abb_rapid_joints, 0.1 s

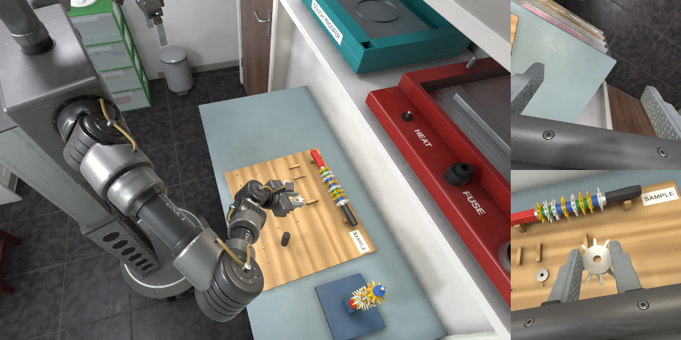R joints 44 73 -90 120 13 -56 -92, 501 -443 181, 77 -16 -62, -21 -98 0, 31. L joints 150 28 -119 137 -53 37 -162, 349 189 493, 0 0 -100, 0 100 0, 110. Torso joints 928. Base. Camera 144 -731 1017, 30 46 -83, 84 -54 1
T_ROB_R: MoveAbsJ [44.3,73.3,-90.0,120.4,12.7,-56.0,-91.8], vmax, fine, tool0;
T_ROB_R: g_MoveTo 31.4;
T_ROB_L: MoveAbsJ [149.8,28.1,-118.8,136.8,-53.0,37.3,-162.3], vmax, fine, tool0;
T_ROB_L: g_MoveTo 110.0;
Set_torso [927.7];
Set_base [0.0,0.0,0.0];

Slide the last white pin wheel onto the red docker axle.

T_ROB_R: MoveAbsJ [47.0,81.4,-87.7,119.7,3.3,-46.9,-85.5], vmax, fine, tool0;
T_ROB_R: g_MoveTo 0.3;
Set_base [0.0,0.1,0.0];
